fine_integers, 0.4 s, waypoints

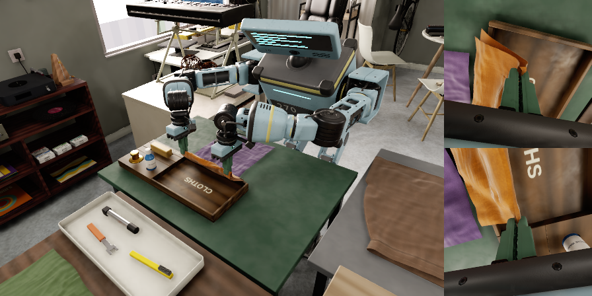R 591 -228 104, 6 2 -100, 100 0 6, 2. L 589 -6 107, 4 -1 -100, 100 2 4, 2. Base. Camera 1206 545 755, -61 -57 -55, -65 76 -6
59066,-22816,10407,21968,22080,824,227,58876,-640,10658,21726,22223,327,189,0,0,0

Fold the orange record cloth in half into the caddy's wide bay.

64545,-22608,5911,21651,21626,1611,512,64319,-434,5846,21383,21855,1040,0,-1,-12,-1
